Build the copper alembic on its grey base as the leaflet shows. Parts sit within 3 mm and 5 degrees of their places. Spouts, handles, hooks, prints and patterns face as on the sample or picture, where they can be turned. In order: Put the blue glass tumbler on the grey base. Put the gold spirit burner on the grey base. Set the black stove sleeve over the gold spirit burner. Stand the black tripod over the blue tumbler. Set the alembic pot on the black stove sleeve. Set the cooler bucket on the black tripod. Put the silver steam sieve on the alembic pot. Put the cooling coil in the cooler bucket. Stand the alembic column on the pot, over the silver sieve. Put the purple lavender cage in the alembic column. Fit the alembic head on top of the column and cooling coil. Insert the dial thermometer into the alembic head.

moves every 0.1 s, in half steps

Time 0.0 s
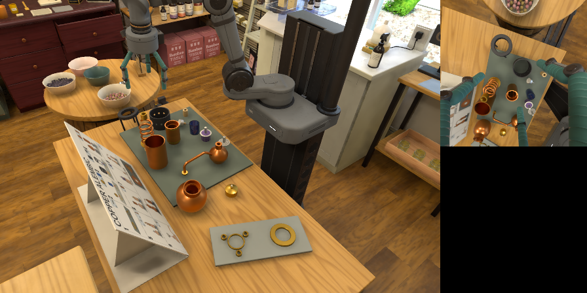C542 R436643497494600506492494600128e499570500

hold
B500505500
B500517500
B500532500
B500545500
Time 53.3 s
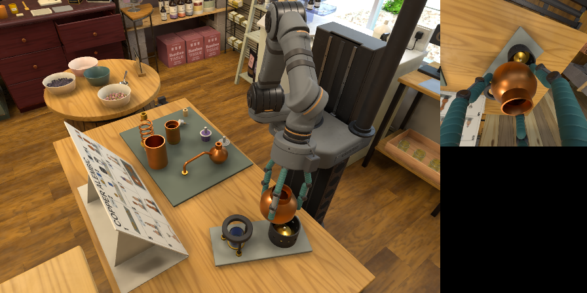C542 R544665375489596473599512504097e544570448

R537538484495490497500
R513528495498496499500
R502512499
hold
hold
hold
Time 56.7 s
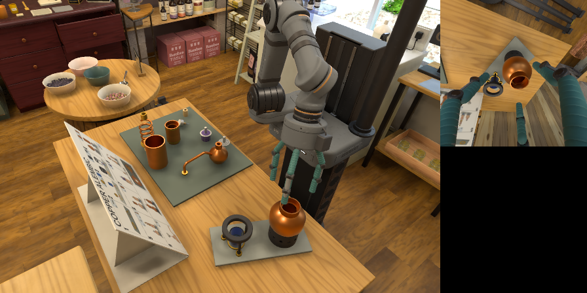C542 R547653382490595470599512505111e543567460

R419482562504522499500
R411494565504524501500
R407500564504526501500
R405504564504526501500
R407506562504526501500
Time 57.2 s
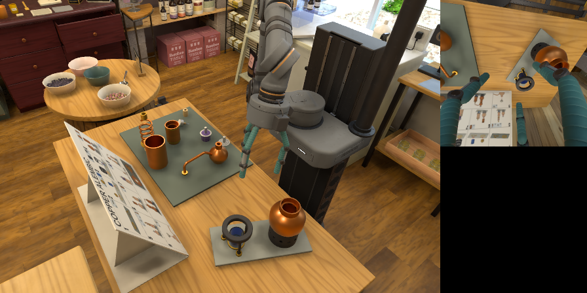C542 R524651400485596476598511483111e540567475

R407506562502526501500
R407506562502526501500
R405506562503526503500
R406506560501526504500
R408506559501526504500
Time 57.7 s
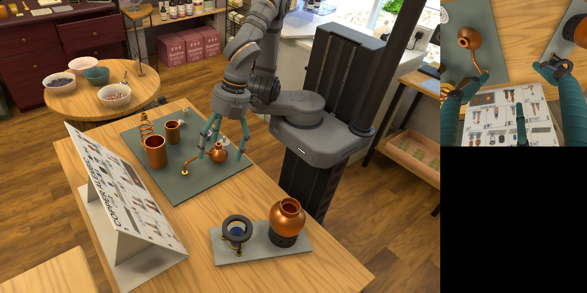C542 R498653417480596482591512460111e540567481

R407506562501526504500
R405506562501526504500e479504506
R405506562501526504500e472504505
R405508562502526506500
R406510560500524506500
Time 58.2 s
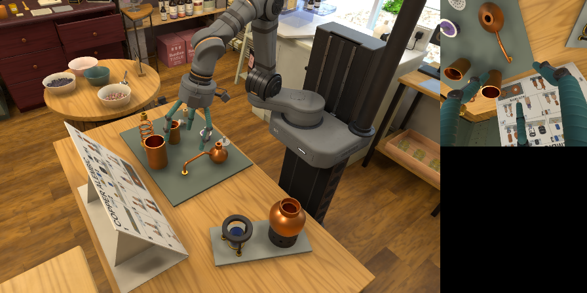C542 R473655434474596488579514440111e533568482

R409514555500524506500
R413516554499522504500
R426518542499518504500
R449520526499512504500
R472516511501506504500
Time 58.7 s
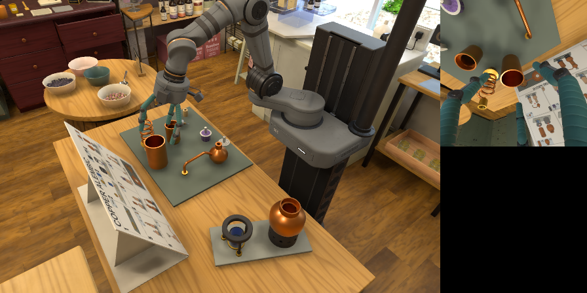C542 R453660447470595492566515427111e523570481

R490508503
hold
hold
hold
hold
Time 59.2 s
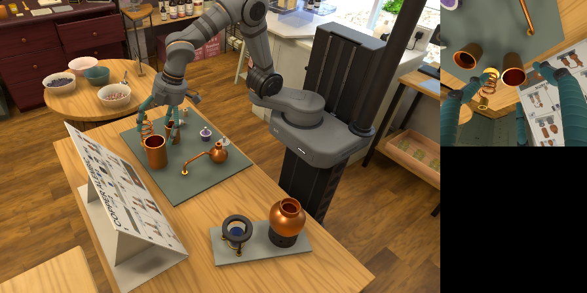C542 R452661448469595493566516426111e523571480

R495516497500500500482
R489534497
R484548496
R482550496
R487542497
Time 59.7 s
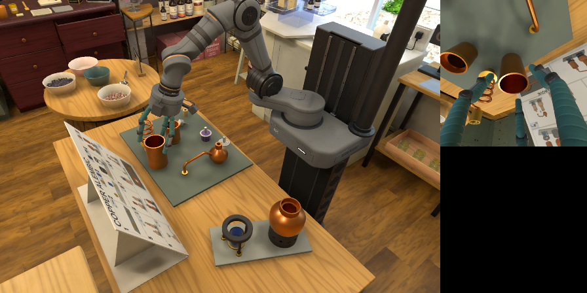C542 R448671447469595493566516426093e517573478

R491530498
R496514499
hold
hold
hold
hold
